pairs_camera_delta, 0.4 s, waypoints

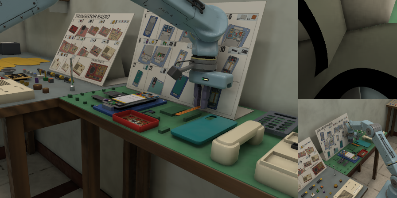R 132 9 669, -5 96 28, 71 23 -66, 10. Camera 222, 4 -96 -28

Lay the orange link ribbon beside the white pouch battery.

position x=-96 y=-42 z=+38 rotation rx=+0.0 ry=-0.5 rz=-0.2 grip=-2
